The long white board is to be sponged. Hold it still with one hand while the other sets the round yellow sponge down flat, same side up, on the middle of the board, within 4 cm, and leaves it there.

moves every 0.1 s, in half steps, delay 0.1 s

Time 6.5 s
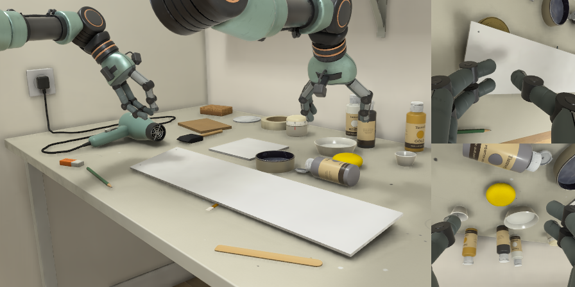C515 R563550493521586546411498545091t500445645i512553647m488553647e499494405 L462550529557581490563448442016t500517645i512484647m488484647e384497469

Re506540499 Le504540501
Re504540501 Le503540502
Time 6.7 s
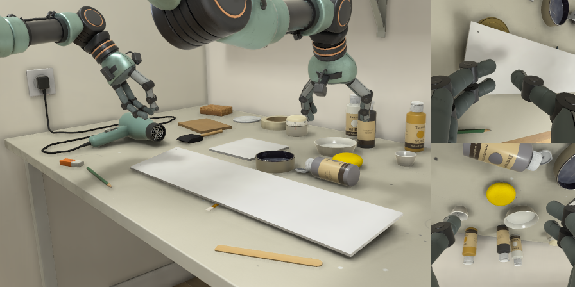C515 R563550493521586546411498545091t500445645i512553647m488553647e500498404 L462550529557581490563448442016t500517645i512484647m488484647e384501468

Re506538502 Le505540503
Re506538502 Le505540503
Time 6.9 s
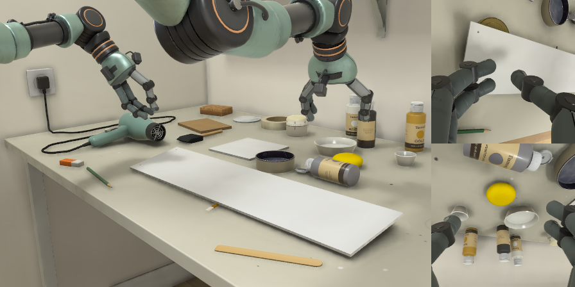C515 R563550493521586546411498545091t500445645i512553647m488553647e501502404 L462550529557581490563448442016t500517645i512484647m488484647e384506468

Re507538505 Le507540505
Re507536505 Le505538506
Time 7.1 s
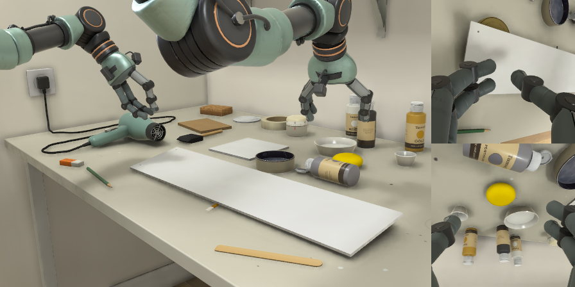C515 R563550493521586546411498545091t500445645i512553647m488553647e501507404 L462550529557581490563448443016t500517645i512484647m488484647e385510468

Re508534506 Le505536506
Re508534506 Le507536507
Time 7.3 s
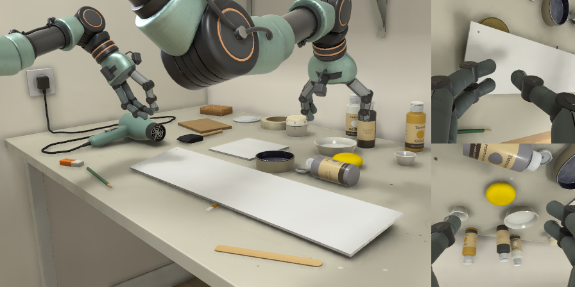C515 R563550493521586546411498545091t500445645i512553647m488553647e502511404 L462550529557581490563448443016t500517645i512484647m488484647e385514468

Re507534507 Le507536507
Re507534507 Le506534509
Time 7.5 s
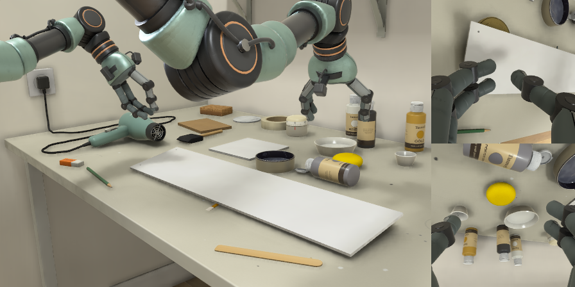C515 R563550493521586546411498545091t500445645i512553647m488553647e503514404 L462550529557581490563448442016t500517645i512484647m488484647e386518469

Re507532507 Le507534510
Re507532510 Le507534510
